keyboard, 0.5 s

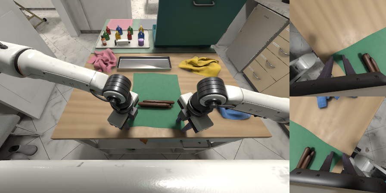R 168 476 175, 0 100 4, 32 3 -95, 37. L -71 476 186, 0 100 4, 42 -3 91, 36. Base. Head 0 55. Camera 1310, 0 82 57, 100 0 0

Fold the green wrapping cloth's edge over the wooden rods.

R> f2 w1 x6 L> f3 w1 x5
